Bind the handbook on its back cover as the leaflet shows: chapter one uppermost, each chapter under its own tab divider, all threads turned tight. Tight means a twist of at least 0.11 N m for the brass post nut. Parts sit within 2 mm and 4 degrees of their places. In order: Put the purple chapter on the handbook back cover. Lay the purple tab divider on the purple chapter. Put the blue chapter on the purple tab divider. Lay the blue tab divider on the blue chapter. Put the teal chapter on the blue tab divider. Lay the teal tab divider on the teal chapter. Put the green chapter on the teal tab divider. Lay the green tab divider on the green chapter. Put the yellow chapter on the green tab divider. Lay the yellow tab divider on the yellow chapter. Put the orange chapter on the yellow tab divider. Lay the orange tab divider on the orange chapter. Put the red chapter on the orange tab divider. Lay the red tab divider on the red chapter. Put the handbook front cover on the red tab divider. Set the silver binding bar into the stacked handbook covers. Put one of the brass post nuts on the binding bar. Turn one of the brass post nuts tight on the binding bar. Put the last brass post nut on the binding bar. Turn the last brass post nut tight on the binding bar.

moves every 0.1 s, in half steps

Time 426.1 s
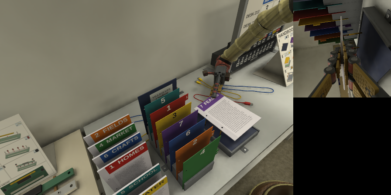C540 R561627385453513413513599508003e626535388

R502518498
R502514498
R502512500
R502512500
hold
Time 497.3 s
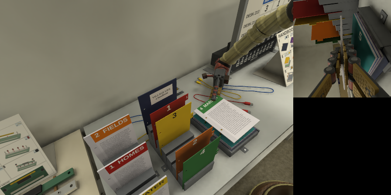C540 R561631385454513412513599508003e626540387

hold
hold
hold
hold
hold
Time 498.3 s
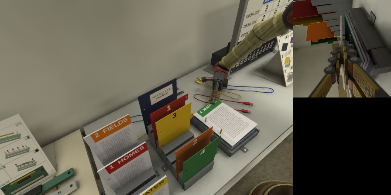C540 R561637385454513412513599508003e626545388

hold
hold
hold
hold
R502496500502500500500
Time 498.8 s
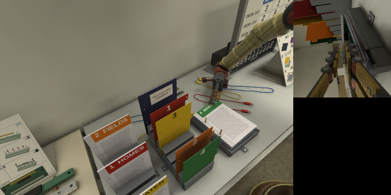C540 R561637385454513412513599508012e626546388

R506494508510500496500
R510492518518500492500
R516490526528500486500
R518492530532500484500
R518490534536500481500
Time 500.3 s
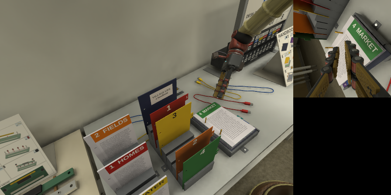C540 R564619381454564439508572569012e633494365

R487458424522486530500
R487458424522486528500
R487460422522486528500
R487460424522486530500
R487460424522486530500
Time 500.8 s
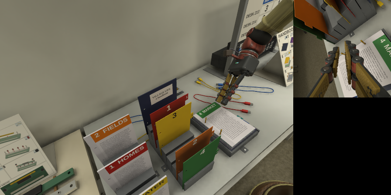C540 R560609359444563447481552583012e637481349

R487462426522486528500
R485462424522486528500
R485462422522486530500
R485460422522486530500
R485462422522486530500
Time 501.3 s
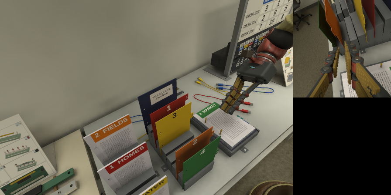C540 R555600340434559453460527588012e642473332

R481464420522486530500
R475470416522486530500
R465478417522488528500
R455498427516490520500
R447518441508494512500
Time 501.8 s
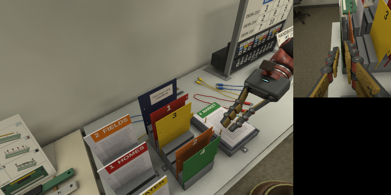C540 R546596320427552456448501586012e644471319

R447528459
R456528469
R466522478
R474518480
R480514484
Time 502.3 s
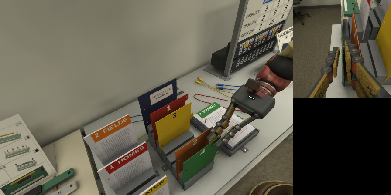C540 R535603313427551455448500585012e634477318

R482510488
R492506494
R498500498
hold
hold
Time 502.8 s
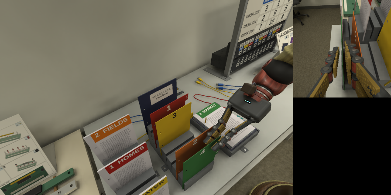C540 R533605312427551455448500585012e632479318

hold
R502496498500500500488
hold
hold
hold
hold
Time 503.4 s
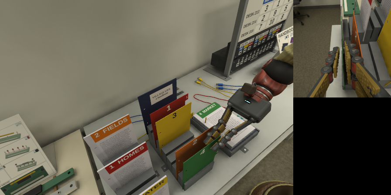C540 R533605311427551455448500585009e632479318

hold
hold
hold
hold
hold
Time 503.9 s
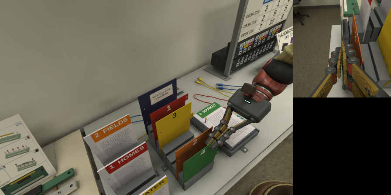C540 R533605312427551456448500585000e632479318

R510488504
R520474510
R530454518
R540440521
R550428527
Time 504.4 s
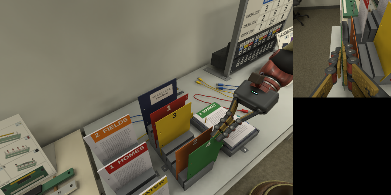C540 R538597315426551456448500586000e639473317

R556418531
R563422541492500496500
R565442551482500488500
R561468555472500480500
R551488555468502476500
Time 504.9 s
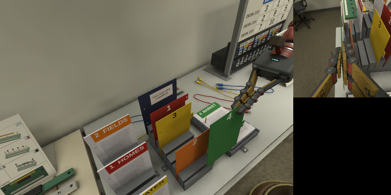C540 R553582326429551451450512586000e651464317

R543500551468502476500
R541506549468502476500
R539510547468502476500
R535514549468504476500
R527520552468504476500
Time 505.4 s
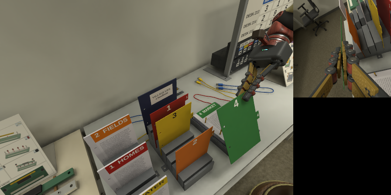C540 R563584339439549438458545578000e647467331

R519524554468504476500
R513528554466502478500
R507532554468502478500
R503536556468504478500
R499536556468504476500
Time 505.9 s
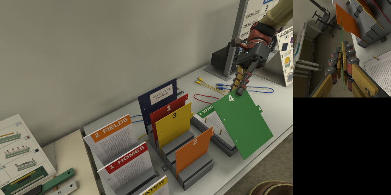C540 R565592353446541426471573562000e639480351

R499538556468504478500
R497540556470504478500
R495540556470504478500
R495540558470504476500
R493544556468504478500
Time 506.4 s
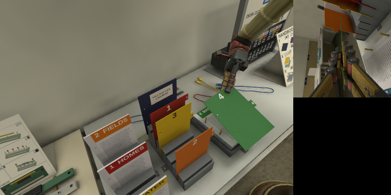C540 R563603368452530417490592539000e632499369

R493546556468506478500
R493548554470506478500
R495548550474504480500
R495548540478504484500
R496548530482504488500
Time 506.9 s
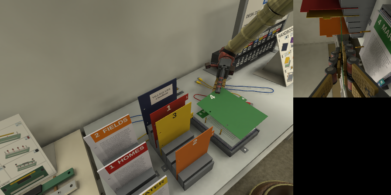C540 R561616381454517413508599515000e628523383

R498544520486504492500
R498540512492502496500
R500532506496502498500
R500526502
R502518500
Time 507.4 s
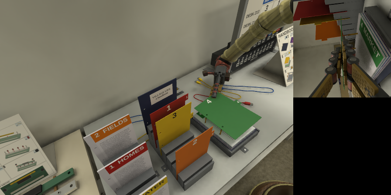C540 R560626385453512412512599507000e626536387

hold
hold
R502496498
hold
hold
R502498498
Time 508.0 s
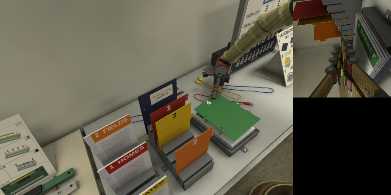C540 R560627385453512413512599508000e626537387

R502502498
R502506498
R502510498
R502512500
R502512500
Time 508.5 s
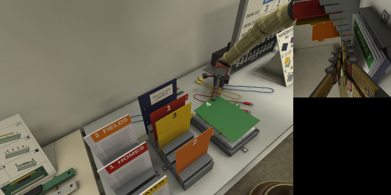C540 R560630385453512412512599507000e626539387

R502512500
R504512498
R504508498
hold
Re502516494
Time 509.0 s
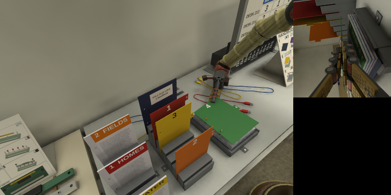C540 R561633385453512412512599507000e626542388

hold
hold
hold
R502508498
R502518498500500500510
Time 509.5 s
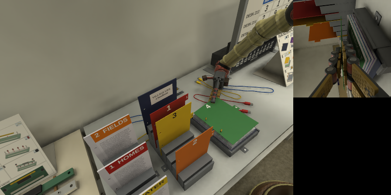C540 R561634385453513412512599508000e626543387

R502516498500500500506
hold
hold
hold
hold
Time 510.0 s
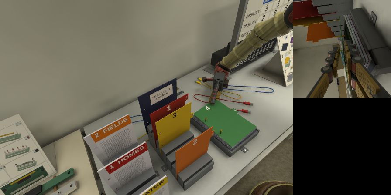C540 R561636385453513412512599508012e626545388

R502496500502500498500
R506496508510500496500
R512492518518500492500
R516490528526500486500
R520490530532500482500
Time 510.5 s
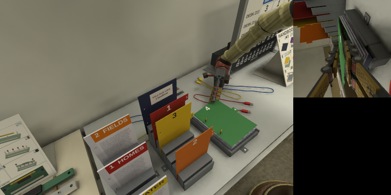C540 R563635389455528415520596521012e628538387

R520490534536500481500
R520490534538500481500
R518492534538500481500
R516486528536498481500
R506460504530496492500
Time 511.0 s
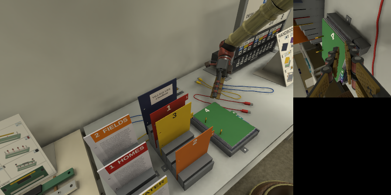C540 R567633397461558429534581548012e630519382

R492430478524494504500
R477420444520492516500
R467426422518488522500
R461438409518488524500
R457444409520488524500
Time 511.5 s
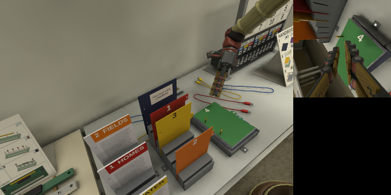C540 R559616380457564437517574564012e631497366

R457448407520488524500
R455450405518488524500
R455450405518488526500
R455452405518488526500
R453452405518488526500
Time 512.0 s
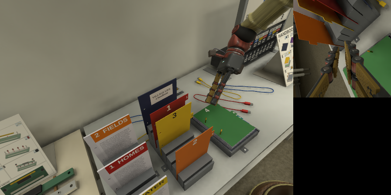C540 R547605356449565444495563578012e631481346

R453454405518486526500
R449454407518486526500
R447456407520488526500
R441456409520488526500
R439458411520488526500
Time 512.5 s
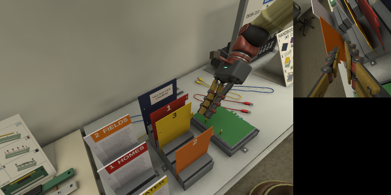C540 R533594333441563450474544586012e632473328

R435458413518488528500
R435462413518488528500
R431466413520488528500
R431468413520488526500
R429474411520488526500
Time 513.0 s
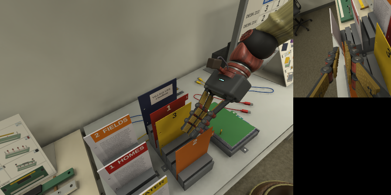C540 R517587313434559454459523588012e631472315

R429480411518488526500
R429494411518490526500
R429508417516490524500
R437530433510494516500
R449548453506496510500
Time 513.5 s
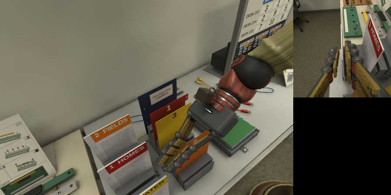C540 R497590290427553456448501586012e623478306

R464556471
R472552480
R480542486
R484534490
R488526492
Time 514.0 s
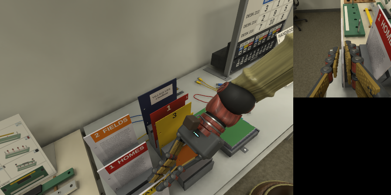C540 R491602286427552456448500585012e613488305

R490520492
R496512494
hold
hold
hold
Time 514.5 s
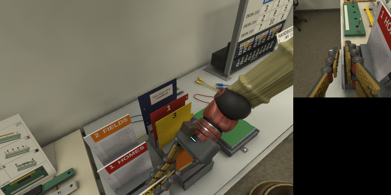C540 R489604285427551456448500585012e611491305

hold
R502498500500500500488
hold
hold
hold
hold
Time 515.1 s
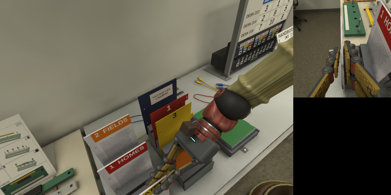C540 R489605285427552456448500585006e611491305

hold
hold
hold
R504492500
R508476502
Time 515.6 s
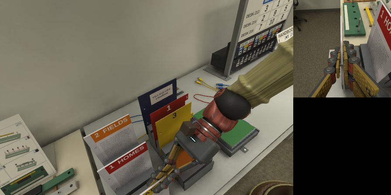C540 R489605285427552456448500585003e611491305

R512454506
R516430508
R522418510
R528406516496500500500
R538404525492500496500
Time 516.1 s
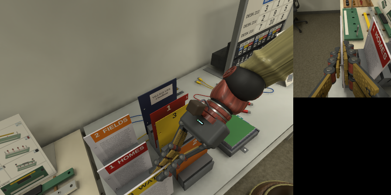C540 R494589288427551456448500586003e620480305

R555420545484500490500
R571444563476502484500
R583470573470502478500
R585484575468502476500
R583494573468502476500
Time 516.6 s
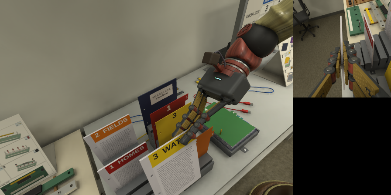C540 R511576303433551447452525584003e631470312

R583500573468502476500
R581502573468502476500
R581504573468502476500
R579506573466502476500
R579506573466502476500
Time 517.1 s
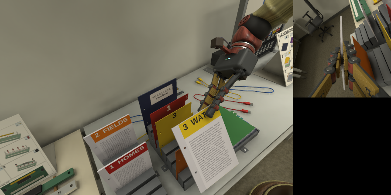C540 R531577321441547434462556574003e633470325

R579510573466502476500
R577510575468504476500
R575512577468504476500
R571516577468502478500
R567522579466502478500
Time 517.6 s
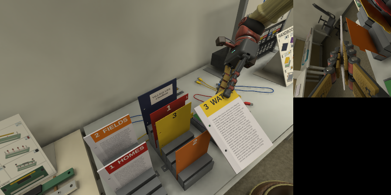C540 R549581341448538424478580555003e634476342

R561530583466502476500
R549542585468504476500
R537554587470502478500
R525566586470502480500
R515574584472504482500
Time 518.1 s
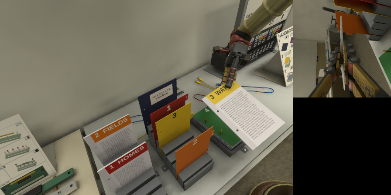C540 R560592363453526415496595531003e631495364

R507578580474504482500
R505580574478504484500
R503580562480504486500
R501576552484504488500
R501564538488504492500
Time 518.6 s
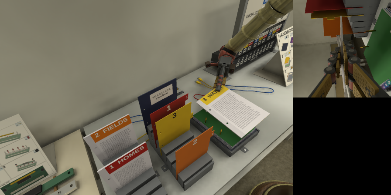C540 R561613381454515412509599512003e628522381

R500556526492502494500
R502546514494502496500
R502540508
R502532504
R502526500
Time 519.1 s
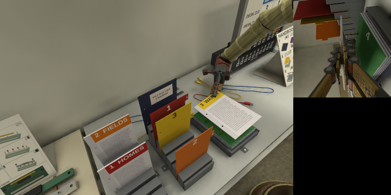C540 R561625385454513412512599508003e627535386

Re500538498
R502504498
hold
hold
R502496498498500500500
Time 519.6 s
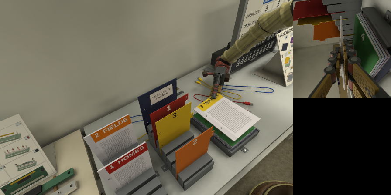C540 R560627385454513412512599508003e627538386

hold
R504498498
R504502498
R504508498
R502510500
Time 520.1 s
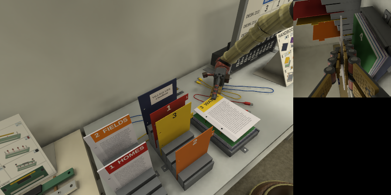C540 R561629385454513412512599508003e627539386

R502510500
R502510500
R504512498
R504510498
R502504498
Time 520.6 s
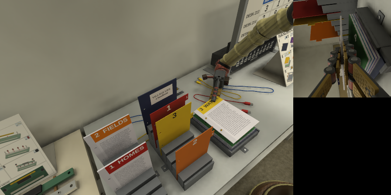C540 R561632385454512412512599507003e627542387

hold
hold
hold
R502508498
R502520498500500500510
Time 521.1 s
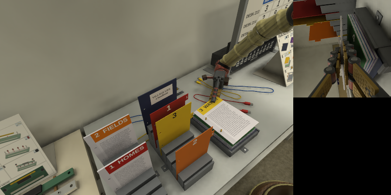C540 R561634385454513412512599508003e626543387

R502518498500500500506
R502504500
hold
hold
hold
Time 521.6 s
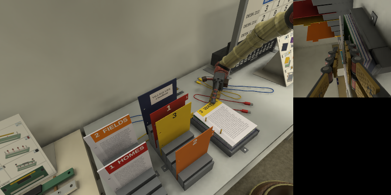C540 R561636385454513412512599508012e626545387

R502496500
R506496508508502496500
R512494518518502490500
R516490528528500486500
R520490530532498484500
R520490532536500481500
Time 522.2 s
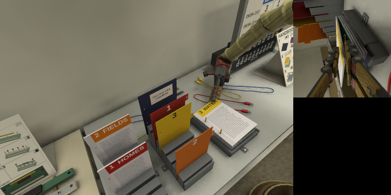C540 R563635390455531416521595524012e629535386

R520490534536500479500
R518490534536500481500
R516486530536498483500
R506460512532496496500
R494432492528492510500
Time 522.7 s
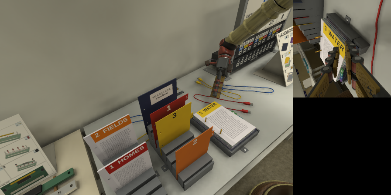C540 R567631397461559430532581550012e631516380

R482426472524488522500
R475432460524486526500
R471442454524486528500
R469444452524486528500
R471448450522486530500
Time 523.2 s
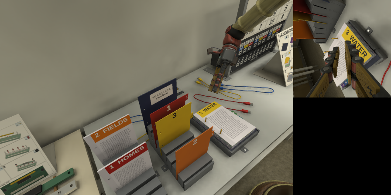C540 R560616388454565439509571569012e633497366

R469448450522486530500
R471448450522486530500
R469448450522486528500
R471450450522486528500
R471450452522486530500
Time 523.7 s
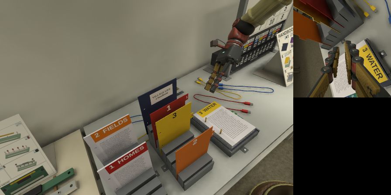C540 R552604375445564446484555582012e635485352

R471450452522486530500
R471450450522486530500
R469450448522486530500
R467452448524486530500
R467452448522486530500
